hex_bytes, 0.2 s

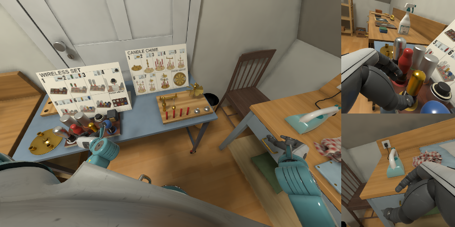R 443 447 212, 3 55 84, 100 0 -3, 25, tips 15 19 124, 15 75 126, 6 44 74. L -392 530 276, -27 59 76, 95 2 32, 46, tips 15 -17 124, 21 -77 126, 4 -77 125. Base. Camera 626, 0 80 60, 100 0 0

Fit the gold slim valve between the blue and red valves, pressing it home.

800800800800800800BB980080080080080080080080080091690373870E81F8A03E47FF88C800800772800800772801800800800
